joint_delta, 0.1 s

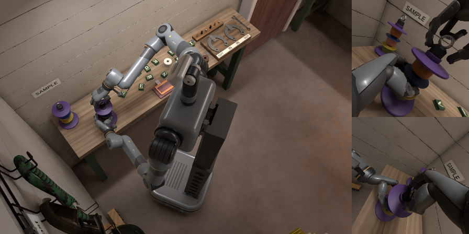R joints 61 54 -82 114 43 -44 44, 533 -10 197, 0 0 -100, 70 71 0, 40, tips 17 18 124, 26 75 125, 6 75 124, -13 40 67. L joints -1 16 -38 81 -14 5 104, 534 -3 83, 24 -91 -33, -97 -25 -1, 48, tips 17 -14 123, 26 -78 125, 6 -79 125, -16 -88 121. Torso joints 836. Base. Camera -88 600 1685, 13 -42 -90, -93 -37 4

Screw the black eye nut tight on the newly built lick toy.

R582509451460755604187500t500500500i501500500m500500500r500500500 L501497500491501501498485t503458487i499525494m500516496r497505500 B500500500
